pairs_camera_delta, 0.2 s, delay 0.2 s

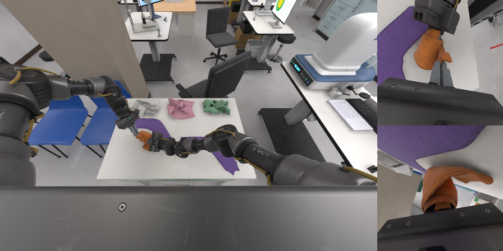R -266 78 780, -82 -16 56, -19 98 0, 4. L -300 45 723, 26 80 55, -45 60 -66, 3. Base. Camera 1554, 0 -53 -85

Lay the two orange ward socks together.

R: position x=+0 y=+0 z=+0 rotation rx=+0.0 ry=-0.1 rz=+0.0 grip=+2 | L: position x=+15 y=-14 z=+16 rotation rx=-4.8 ry=-1.9 rz=+1.5 grip=-2 | base forward=+0 left=+0 turn_left=+0.0
